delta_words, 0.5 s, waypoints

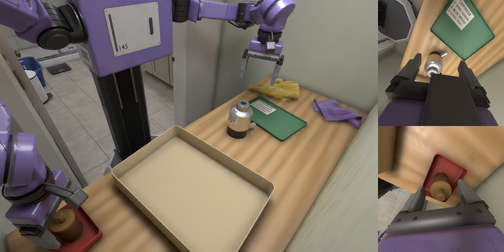R -265 444 190, 0 100 0, -4 0 -100, 80. L 244 322 633, -1 100 0, 91 1 -41, 94. Camera 511, 1 66 75, 100 -2 0

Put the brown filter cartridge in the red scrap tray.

R up 46 tipaway 0 L right 0
